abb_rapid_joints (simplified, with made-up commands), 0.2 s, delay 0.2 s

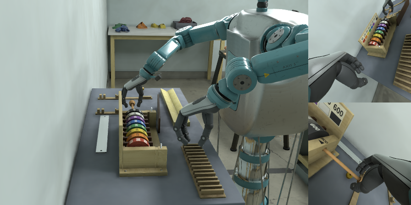R joints 69 54 -89 109 33 -59 70, 498 -238 65, 0 0 -100, 100 2 0, 40, tips 15 20 125, 24 74 125, 6 74 125. L joints 43 110 -56 122 110 -33 -22, 350 423 204, 0 0 -100, -88 48 0, 24, tips 15 -27 124, 24 -66 125, 6 -67 126. Torso joints 383. Base. Camera 531 1236 601, -8 -94 -34, -100 8 3
T_ROB_R: MoveAbsJ [68.6,54.0,-89.3,109.1,33.0,-59.1,70.5], v10, fine, tool0;
T_ROB_R: g_MoveTo 39.7;
T_ROB_R: Set_thumb [15.0,19.6,124.7];
T_ROB_R: Set_index [24.0,74.3,125.3];
T_ROB_R: Set_middle [6.3,74.4,125.1];
T_ROB_L: MoveAbsJ [42.8,110.3,-55.9,122.2,109.9,-33.3,-21.9], v10, fine, tool0;
T_ROB_L: g_MoveTo 24.2;
T_ROB_L: Set_thumb [15.2,-27.4,124.3];
T_ROB_L: Set_index [24.1,-66.3,125.4];
T_ROB_L: Set_middle [6.3,-66.8,125.8];
Set_torso [382.7];
Set_base [0.0,0.0,0.0];

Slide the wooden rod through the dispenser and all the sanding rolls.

T_ROB_R: MoveAbsJ [68.9,58.8,-89.6,107.9,35.2,-54.1,66.6], v100, fine, tool0;
T_ROB_R: g_MoveTo 40.0;
T_ROB_R: Set_thumb [15.2,20.3,124.7];
T_ROB_R: Set_index [23.9,74.4,125.2];
T_ROB_R: Set_middle [6.2,74.5,125.1];
T_ROB_L: MoveAbsJ [42.7,110.3,-55.9,122.2,109.8,-33.3,-21.8], v10, fine, tool0;
T_ROB_L: g_MoveTo 24.0;
T_ROB_L: Set_thumb [15.3,-27.7,124.3];
T_ROB_L: Set_index [24.1,-66.2,125.3];
T_ROB_L: Set_middle [6.3,-66.6,125.7];
Set_base [-0.1,0.0,0.0];
